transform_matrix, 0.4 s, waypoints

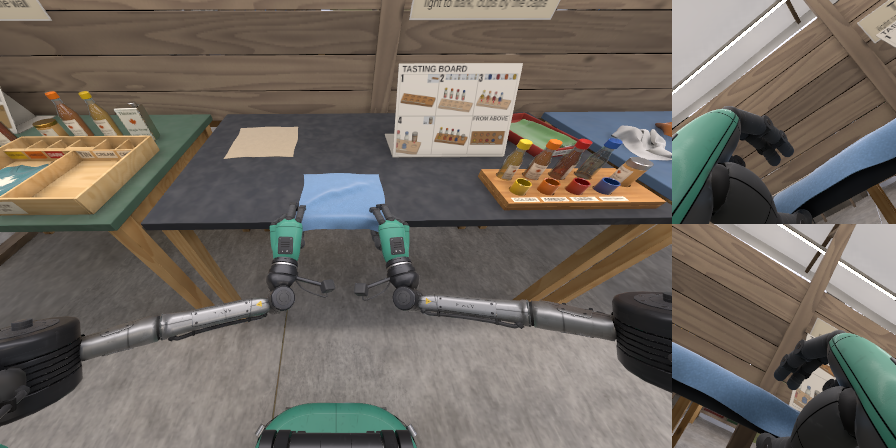R 578 -106 0, 89 19 -41, 42 0 91, 50, tips 15 14 124, 24 79 126, 6 79 125, -10 40 66, -22 39 60. L 576 96 8, 91 -4 -42, -42 0 -91, 50, tips 15 -14 124, 24 -79 125, 6 -79 125, -10 -40 66, -21 -39 59. Base. Head 0 38. Camera 153 0 448, 68 0 -73, 0 -100 0
right matrix: -0.169 0.422 0.890 0.578 0.982 -0.005 0.189 -0.106 0.084 0.906 -0.414 0.000; gripper: 0.050; thumb: 0.015 0.014 0.124; index: 0.024 0.079 0.126; middle: 0.006 0.079 0.125; ring: -0.010 0.040 0.066; little: -0.022 0.039 0.060
left matrix: -0.038 -0.417 0.908 0.576 -0.999 -0.005 -0.044 0.096 0.023 -0.909 -0.416 0.008; gripper: 0.050; thumb: 0.015 -0.014 0.124; index: 0.024 -0.079 0.125; middle: 0.006 -0.079 0.125; ring: -0.010 -0.040 0.066; little: -0.021 -0.039 0.059
base: 0.000 0.000 0.000
head: 0.001 0.665

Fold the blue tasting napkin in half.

right matrix: -0.169 0.422 0.891 0.576 0.982 -0.004 0.188 -0.106 0.083 0.907 -0.414 0.016; gripper: 0.051; index: 0.024 0.080 0.126; ring: -0.010 0.040 0.067
left matrix: -0.039 -0.416 0.908 0.574 -0.999 -0.005 -0.045 0.097 0.023 -0.909 -0.416 0.018; index: 0.024 -0.079 0.126; little: -0.022 -0.039 0.059
